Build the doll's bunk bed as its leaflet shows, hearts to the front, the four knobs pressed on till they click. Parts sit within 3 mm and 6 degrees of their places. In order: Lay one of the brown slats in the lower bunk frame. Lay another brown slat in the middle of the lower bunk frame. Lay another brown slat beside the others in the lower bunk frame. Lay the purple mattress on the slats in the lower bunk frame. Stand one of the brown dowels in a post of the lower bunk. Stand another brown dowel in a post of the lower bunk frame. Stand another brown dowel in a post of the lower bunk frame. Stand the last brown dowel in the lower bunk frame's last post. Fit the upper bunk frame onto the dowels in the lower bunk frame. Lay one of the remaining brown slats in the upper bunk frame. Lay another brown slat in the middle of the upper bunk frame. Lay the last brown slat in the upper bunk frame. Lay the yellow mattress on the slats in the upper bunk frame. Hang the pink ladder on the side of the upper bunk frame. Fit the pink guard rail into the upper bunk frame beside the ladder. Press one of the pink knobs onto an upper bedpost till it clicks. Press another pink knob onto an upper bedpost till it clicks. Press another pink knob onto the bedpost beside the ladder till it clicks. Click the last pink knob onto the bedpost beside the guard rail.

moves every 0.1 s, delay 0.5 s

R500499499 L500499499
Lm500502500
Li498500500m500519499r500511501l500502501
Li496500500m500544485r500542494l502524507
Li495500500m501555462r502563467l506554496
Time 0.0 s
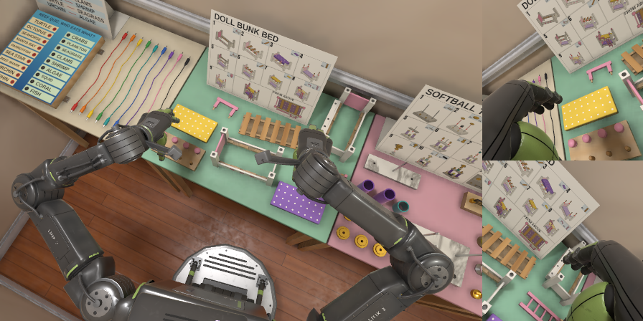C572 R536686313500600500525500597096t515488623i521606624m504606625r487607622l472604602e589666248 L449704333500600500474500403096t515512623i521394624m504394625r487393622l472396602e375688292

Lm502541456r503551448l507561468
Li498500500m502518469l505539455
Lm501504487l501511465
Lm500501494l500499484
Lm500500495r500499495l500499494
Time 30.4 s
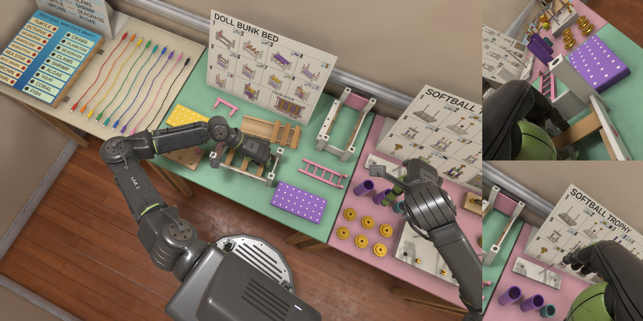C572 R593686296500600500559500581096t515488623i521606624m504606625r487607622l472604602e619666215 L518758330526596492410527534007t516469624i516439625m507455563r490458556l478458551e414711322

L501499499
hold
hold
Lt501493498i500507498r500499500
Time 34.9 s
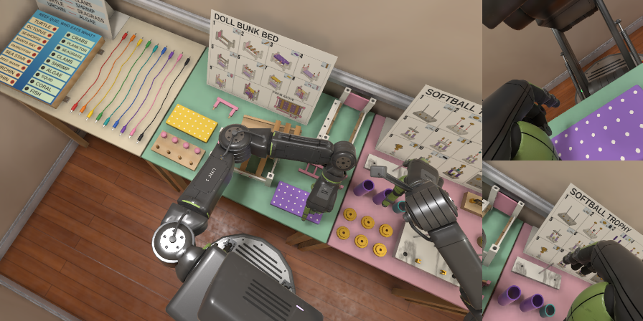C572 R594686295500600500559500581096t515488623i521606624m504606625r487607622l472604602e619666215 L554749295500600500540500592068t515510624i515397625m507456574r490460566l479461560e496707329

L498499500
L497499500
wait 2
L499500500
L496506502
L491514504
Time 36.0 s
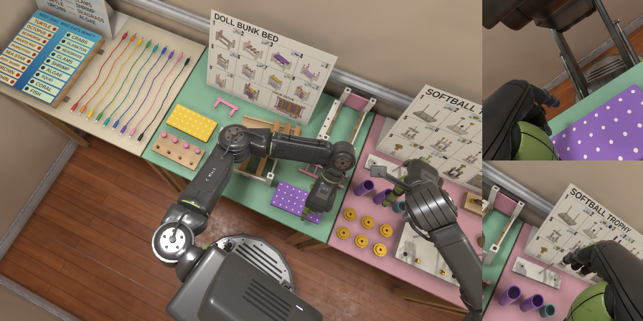C572 R594686295500600500559500581096t515488623i521606624m504606625r487607622l472604602e619666215 L553750296500600500540500592068t515510624i515397625m507456574r490460566l479461560e494708329

L499509500
hold
hold
Lt500493501i500507501
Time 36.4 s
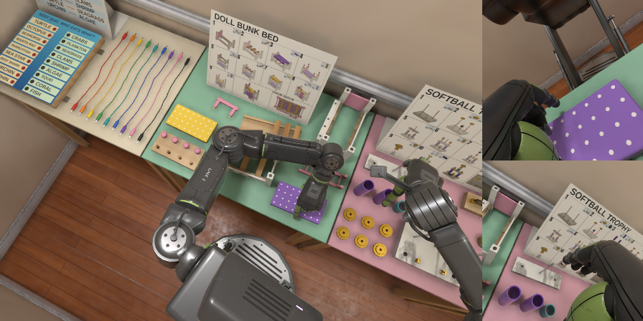C572 R594686295500600500559500581096t515488623i521606624m504606625r487607622l472604602e619666215 L548761298500600500539500592068t515510624i515397625m507456574r490460566l479461560e489714330

hold
Li500506500
Lt500499501i500502501
Lt500494502i500507502m500500499r500500499l500500499
Lt500488502i500512502m500500497r500500497l500500497
Lt500486502i500514502l501500497
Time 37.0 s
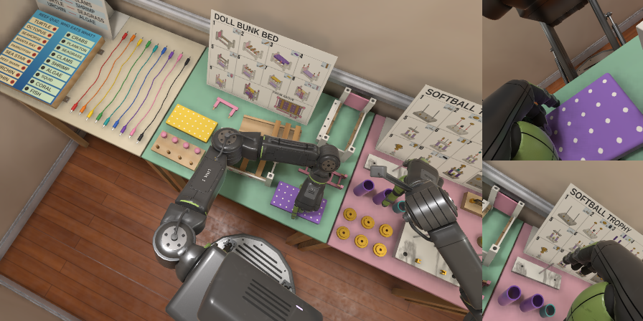C572 R594686295500600500559500581096t515488623i521606624m504606625r487607622l472604602e619666215 L548764298500600500539500592063t515506625i515401625m507456574r490460566l479461560e489715330

Lm500500497r500500497
Li501512502m500500497r500500497l501499498
Lm500500497l500500498
Lm500500497r500500497l500500498
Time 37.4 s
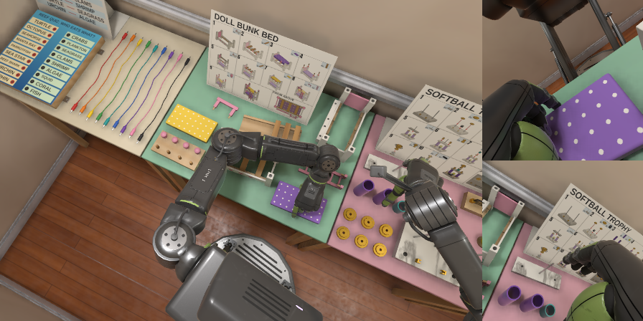C572 R594686295500600500559500581096t515488623i521606624m504606625r487607622l472604602e619666215 L548764298500600500539500592061t515506625i515403626m507456573r490460565l479461559e489715330

L499498500m500500497r500500497l500500498
L499490500e501492502
L499480500m500500497r500499497l500499498
L498468500
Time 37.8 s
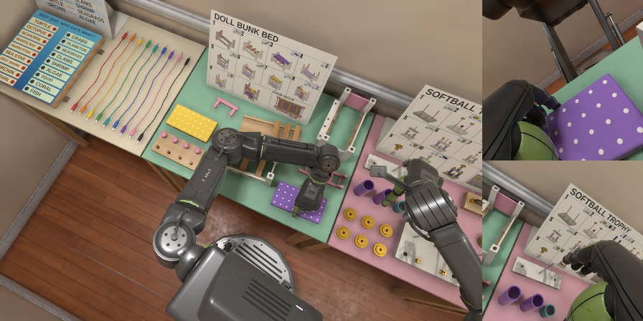C572 R594686295500600500559500581096t515488623i521606624m504606625r487607622l472604602e619666215 L548764298500600500539500592060t515504625i515403626m507456569r490460561l479460556e489715330

L498457501
L497451502m500499498r499499499l500499499
L495448502500499500500e499471505
L493447504e495460506
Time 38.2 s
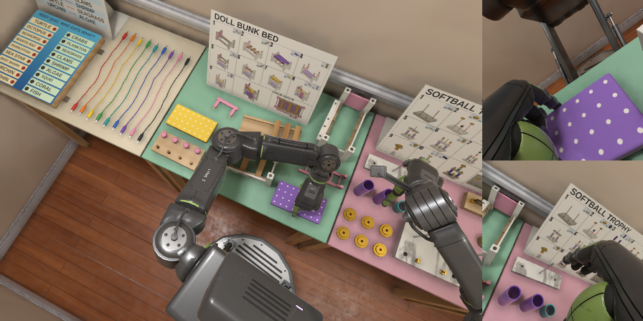C572 R594687295500600500559500581096t515488623i521606624m504606625r487607622l472604602e619666215 L549761299500600500539500592060t515504625i515403626m507456566r491460558l479460553e489712331

L490448507e495463505
L486452511500499501500e490467503
L481457514e483468504
L475467517e477478505
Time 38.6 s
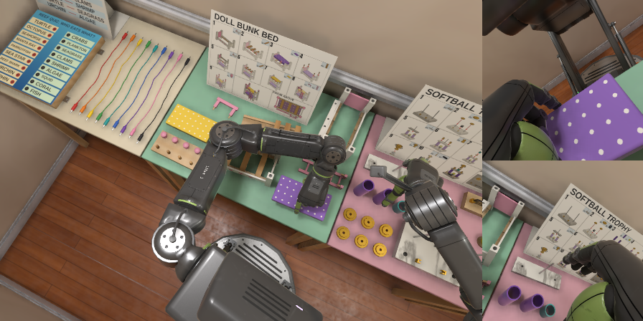C572 R594686295500600500559500581096t515488623i521606624m504606625r487607622l472604602e619666215 L548742299501600500539499592060t515504625i515403626m507455563r490458557l478459552e488702333

L472478521e473490506
L468495525499499500500t502488502r500499499l500500499e468495506
L465506526e462497506
L462516527e462505505
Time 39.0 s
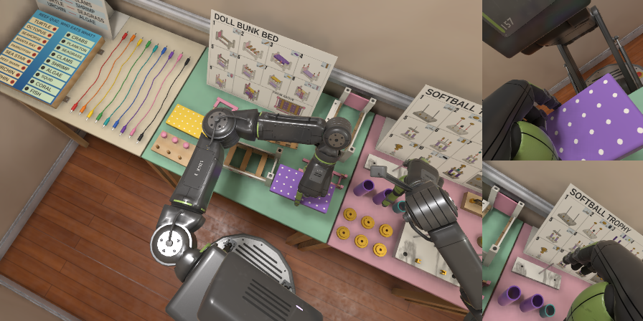C572 R594687295500600500559500581096t515488623i521606624m504606625r487607622l472604602e619666215 L543721303500600501538499593060t515504625i515403626m507455562r490458556l478458552e483686335

L462521528e463506503
L462524528500499501500t500487502e462503500
L463523527e467505499
L467521524e470503497
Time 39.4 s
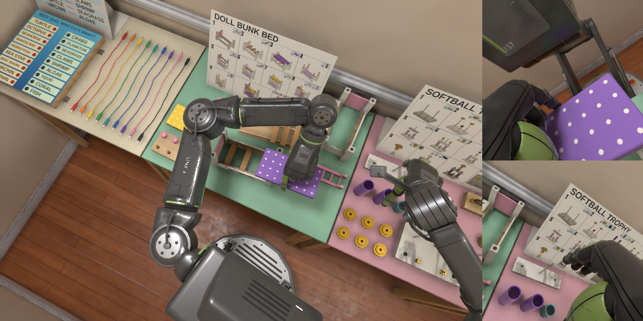C572 R594687295500600500559500581096t515488623i521606624m504606625r487607622l472604602e619666215 L530714313501600500537500593060t516504625i515403626m507455562r490458556l478458551e469683338

L472518520e477500497
L481513513
L490510507
L496506502
